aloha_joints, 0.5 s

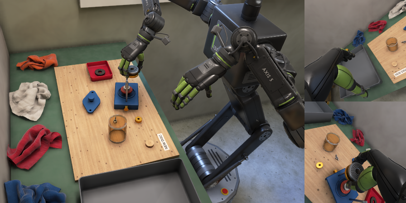R joints 110 37 -107 119 65 -62 73, 469 -65 208, 2 1 -100, 95 31 2, 47, tips 16 15 125, 24 77 125, 6 77 125, -10 42 56, -22 42 51. L joints 95 70 -52 121 85 -102 47, 401 304 371, 0 0 -100, -100 0 0, 96, tips 15 12 123, 21 -106 124, 4 -106 125, -13 -107 122, -28 -104 102. Torso joints 461. Base. Camera 778 849 926, -31 -67 -67, -94 34 9
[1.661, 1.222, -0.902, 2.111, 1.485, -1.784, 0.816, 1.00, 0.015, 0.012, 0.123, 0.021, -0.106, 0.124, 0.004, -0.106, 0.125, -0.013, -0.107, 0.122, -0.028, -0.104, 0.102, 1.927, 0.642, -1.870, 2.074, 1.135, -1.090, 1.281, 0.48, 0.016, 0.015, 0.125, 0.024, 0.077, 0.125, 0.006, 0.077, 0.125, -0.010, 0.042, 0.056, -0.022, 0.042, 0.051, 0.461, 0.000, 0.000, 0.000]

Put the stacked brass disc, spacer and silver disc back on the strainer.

[1.661, 1.223, -0.902, 2.109, 1.484, -1.783, 0.815, 1.00, 0.015, 0.012, 0.123, 0.021, -0.106, 0.124, 0.004, -0.106, 0.125, -0.013, -0.107, 0.122, -0.028, -0.104, 0.102, 1.834, 0.798, -1.940, 2.109, 0.999, -1.000, 1.221, 0.33, 0.017, 0.033, 0.122, 0.023, 0.068, 0.124, 0.006, 0.068, 0.123, -0.011, 0.042, 0.056, -0.022, 0.042, 0.050, 0.461, 0.000, 0.000, 0.000]
